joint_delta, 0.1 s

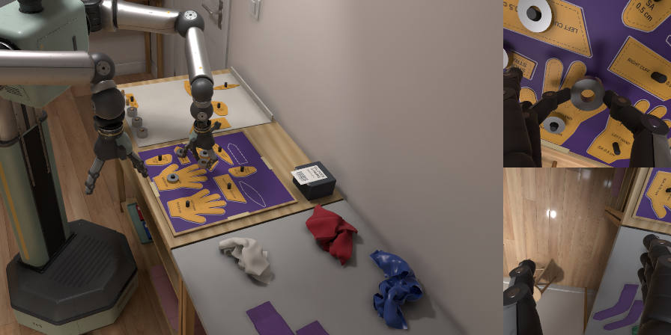R joints 138 47 -131 111 -77 28 85, 491 -302 339, -1 0 -100, 50 87 0, 126, tips 0 -75 145, 23 74 147, 0 74 147, -23 74 147. L joints 90 24 -112 88 -72 -2 -47, 552 156 82, 2 8 -100, 94 -35 -1, 35, tips 0 28 145, 23 -82 144, 0 -25 146, -23 -78 145. Torso joints 792. Base. Camera 1064 -1123 1197, -19 75 -63, 94 32 10

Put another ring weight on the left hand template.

R498501499501503497501500 L498410498449502520541485t500487496i500500500m500520494r500500500 T502 B500500500
